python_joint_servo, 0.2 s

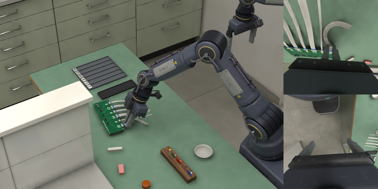R joints -47 31 4 74 -15 91 52, 372 65 283, 0 0 -100, 0 100 0, 110. L joints 8 34 -31 90 -30 34 71, 462 541 23, 8 40 -91, -99 16 -2, 10. Torso joints 493. Camera -757 1223 1347, 65 -40 -64, -53 -85 -1
right.servo_j([-0.816, 0.540, 0.070, 1.283, -0.256, 1.596, 0.911])
right.gripper.move(0.110)
left.servo_j([0.145, 0.600, -0.549, 1.576, -0.517, 0.597, 1.231])
left.gripper.move(0.010)
torso.move(0.493)

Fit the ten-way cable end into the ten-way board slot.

left.servo_j([0.148, 0.601, -0.555, 1.577, -0.522, 0.590, 1.233])
left.gripper.move(0.008)
